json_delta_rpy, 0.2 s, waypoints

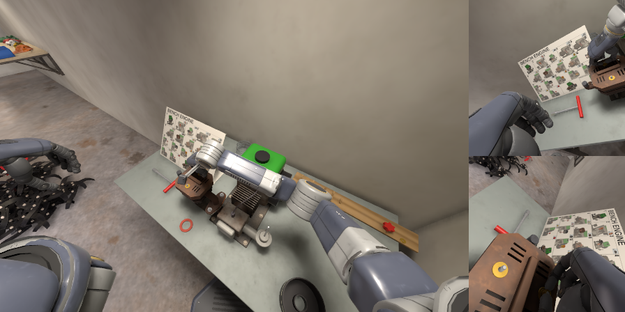R 495 182 186, 11 -9 -99, 60 80 0, 0, tips 18 37 106, 18 58 107, 7 43 66, -10 41 58, -22 40 53. L 296 436 413, 0 -1 -100, -99 17 0, 35, tips 15 -22 124, 21 -72 126, 4 -72 125, -13 -73 121, -28 -74 110. Base. Head 5 47. Camera 112 9 721, 68 5 -73, 8 -100 0

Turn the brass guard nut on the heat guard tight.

{"right": {"position": {"x": 0.4, "y": -1.4, "z": 0.2}, "rotation": {"roll": -0.1, "pitch": 0.0, "yaw": -23.5}, "thumb": {"thumb_x": 0.0, "thumb_y": 3.0, "thumb_z": -2.0}, "index": {"index_x": 0.0, "index_y": -3.0, "index_z": -2.0}, "middle": {"middle_x": 0.0, "middle_y": 0.0, "middle_z": -1.0}, "ring": {"ring_x": -0.1, "ring_y": 0.3, "ring_z": 0.3}, "little": {"little_x": 0.0, "little_y": 0.0, "little_z": -1.5}}, "left": {"position": {"x": 0.6, "y": 0.1, "z": -0.3}, "rotation": {"roll": 0.1, "pitch": 0.0, "yaw": 0.0}, "thumb": {"thumb_x": 0.2, "thumb_y": 0.4, "thumb_z": 0.8}, "index": {"index_x": 0.0, "index_y": 0.1, "index_z": 0.0}, "middle": {"middle_x": 0.0, "middle_y": 0.4, "middle_z": 0.2}, "ring": {"ring_x": 0.0, "ring_y": -0.1, "ring_z": 0.0}, "little": {"little_x": -0.6, "little_y": 0.7, "little_z": -0.2}}}
